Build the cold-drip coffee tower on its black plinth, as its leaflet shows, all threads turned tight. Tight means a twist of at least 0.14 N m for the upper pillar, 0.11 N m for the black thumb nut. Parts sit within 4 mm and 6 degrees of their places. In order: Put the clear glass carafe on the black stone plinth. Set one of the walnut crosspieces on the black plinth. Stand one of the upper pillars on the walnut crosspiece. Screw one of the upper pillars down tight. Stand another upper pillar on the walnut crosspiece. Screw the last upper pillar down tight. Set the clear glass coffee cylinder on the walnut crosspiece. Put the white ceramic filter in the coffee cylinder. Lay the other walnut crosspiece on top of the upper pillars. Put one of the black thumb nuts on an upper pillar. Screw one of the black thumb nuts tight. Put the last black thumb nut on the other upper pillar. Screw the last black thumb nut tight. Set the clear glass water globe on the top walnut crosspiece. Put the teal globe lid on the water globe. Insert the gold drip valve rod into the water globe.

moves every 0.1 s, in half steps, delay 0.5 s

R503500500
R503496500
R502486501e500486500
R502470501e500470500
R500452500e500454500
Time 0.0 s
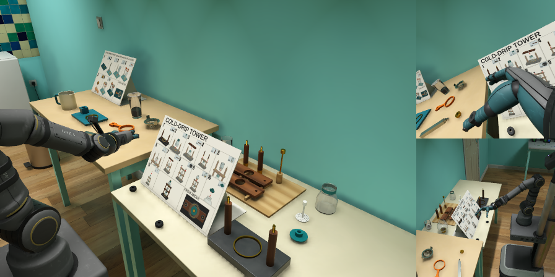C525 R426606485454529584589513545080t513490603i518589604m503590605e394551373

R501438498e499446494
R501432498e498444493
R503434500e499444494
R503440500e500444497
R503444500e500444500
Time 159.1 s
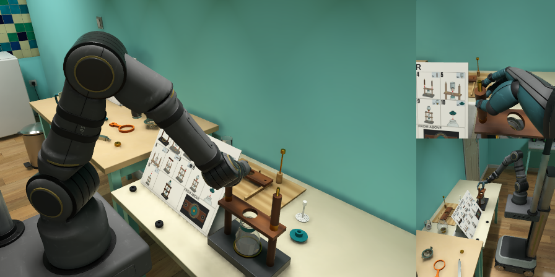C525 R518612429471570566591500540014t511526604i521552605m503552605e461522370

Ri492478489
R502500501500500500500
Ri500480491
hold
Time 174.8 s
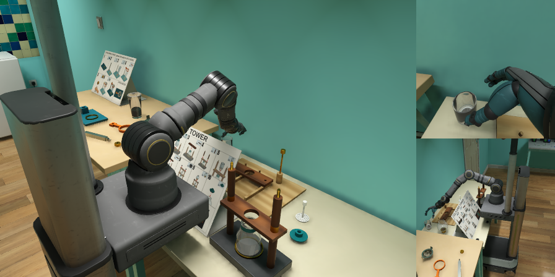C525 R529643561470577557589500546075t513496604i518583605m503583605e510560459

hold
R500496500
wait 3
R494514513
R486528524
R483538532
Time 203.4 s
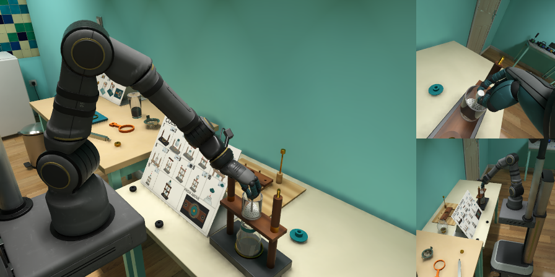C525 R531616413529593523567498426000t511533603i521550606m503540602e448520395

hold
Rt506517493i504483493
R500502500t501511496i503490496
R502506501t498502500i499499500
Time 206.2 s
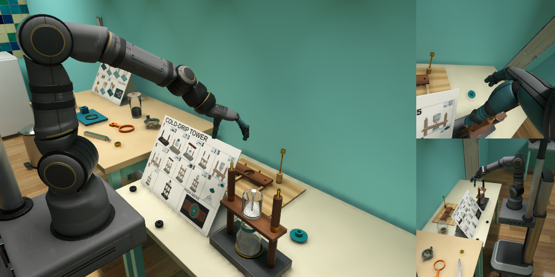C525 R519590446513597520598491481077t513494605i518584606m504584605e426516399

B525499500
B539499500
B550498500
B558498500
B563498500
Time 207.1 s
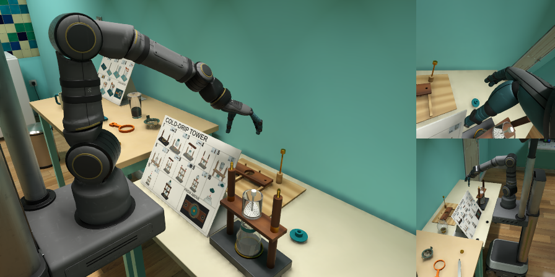C525 R532590458513597520598491482077t513494605i518584606m504584605e438516409

B524499500
R498498496 B510499499
hold
hold
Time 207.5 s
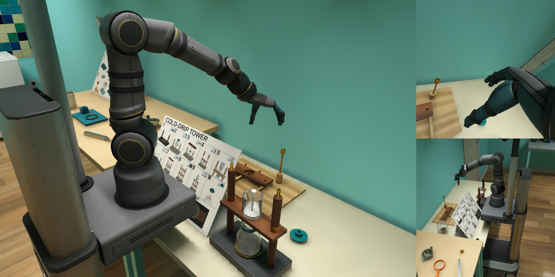C525 R549590473513597520598491482077t513494605i518584606m504584605e457516425

hold
hold
R497522515497490501500
R493544529494480501500
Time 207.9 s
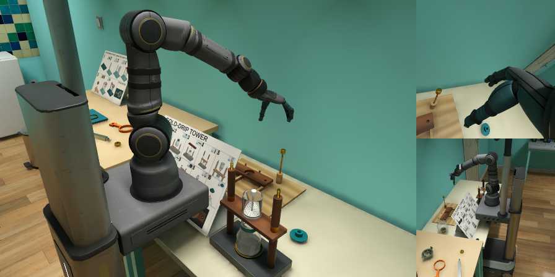C525 R558590480512597520598491482077t513494605i518584606m504584605e466516432

R485574548492466502500
R483592558489460502500
R480604566487454501500
R477606571487452501500
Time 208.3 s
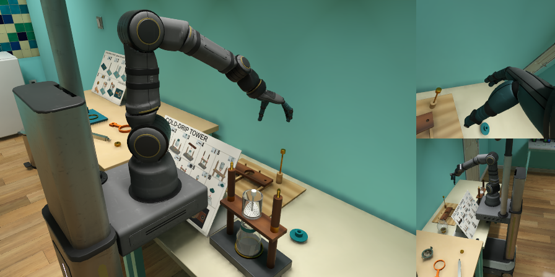C525 R557590479513597520598491482077t513494605i518584606m504584605e465516432

R476608573487450501500
R476608573487450501500
R477608571487450501500
R478608569487450501500
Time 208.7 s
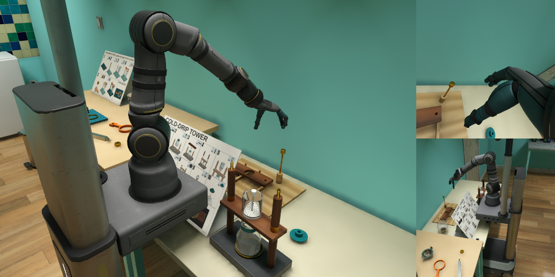C525 R555602487509598517600491500077t513494605i518584606m504584605e472517433

R477608571487450501500e596566537
R478608569489450502500
R481606562490454501500
R484600549492460502500
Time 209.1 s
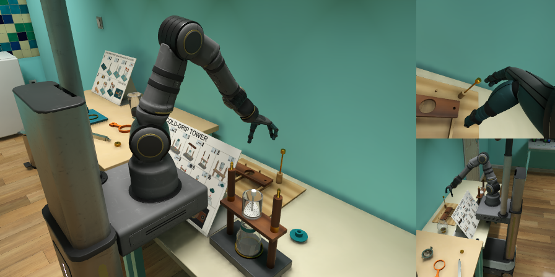C525 R551617497504599512597493525077t513494605i518584606m504584605e488521436

R489586531493470500500
R493568517494480501500
R498542506
R501522503
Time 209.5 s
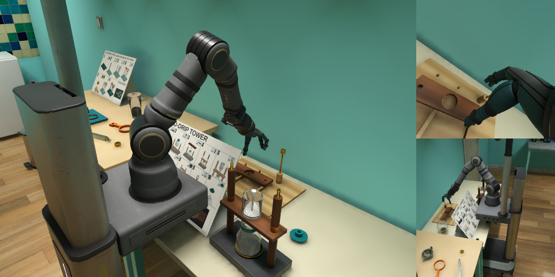C525 R547635508501600505586497551077t513494605i518584606m504584605e504531443

R500506500500498500500
hold
hold
hold
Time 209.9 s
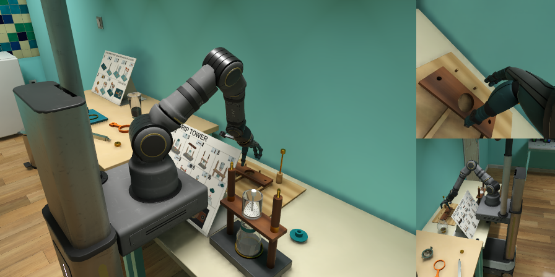C525 R545651515500600500574500567077t513494605i518584606m504584605e513542448

hold
hold
hold
hold
R501518498501500498500
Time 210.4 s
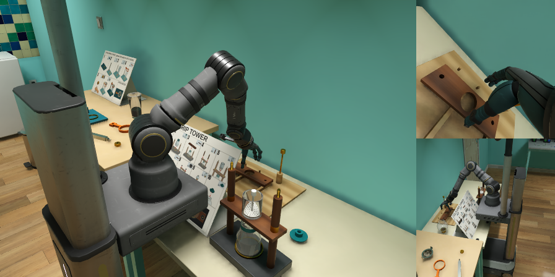C525 R545653515500600500573501568077t513494605i518584606m504584605e515544449

R503538499e528536494
R503550499e535548494
R503550499
R501546498
R500542500
R500530500
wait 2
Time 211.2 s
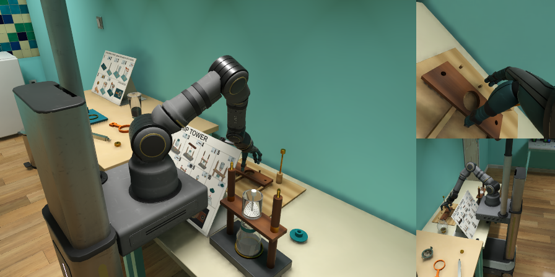C525 R545656515500600500573500568077t513494605i518584606m504584605e518548448

hold
hold
Rt500504500i500496500m500494500
hold
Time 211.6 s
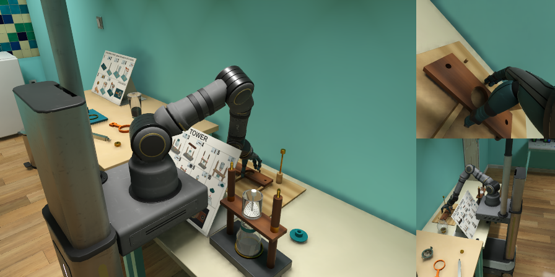C525 R545664515500600500573500568077t513494605i518584606m504584605e521555449

Rt500504499m500494500
Rt500503499i500497499m500495500
Rt500504500i500497500m500495501
Rt500506500i500496500m500495500
Rt500506500i500495500m500495500
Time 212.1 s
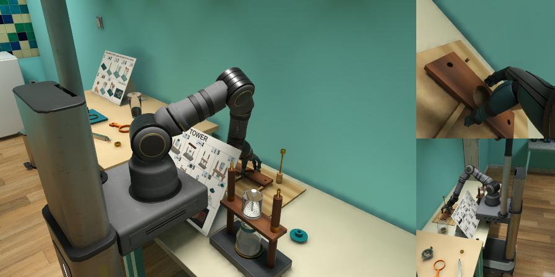C525 R545665515500600500573500568072t513496605i518582606m504581605e522555449

Rt500505500m500495500
Rt500501500i500496500m499500500
Ri500495500
Ri500495500
